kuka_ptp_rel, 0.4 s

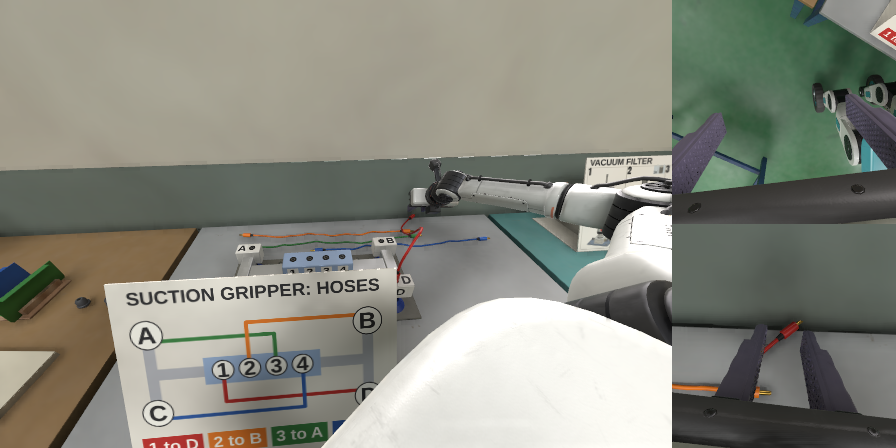R joints 113 97 -128 91 48 -43 -120, 454 -720 83, 52 -48 -70, -68 -73 0, 36. L joints 4 130 20 100 134 -102 21, 330 387 389, 0 0 -100, 0 -100 0, 128. Torso joints 402. Base. Head -41 37. Camera 135 -57 525, 60 -52 -61, -66 -75 0

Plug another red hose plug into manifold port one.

R: PTP_REL {A1 -11.39, A2 -9.65, A3 -1.47, A4 -12.47, A5 2.23, A6 12.56, A7 6.84}
R: GRIP(41.9)
L: PTP_REL {A1 0.14, A2 0.00, A3 -0.02, A4 -0.04, A5 0.04, A6 -0.12, A7 -0.03}
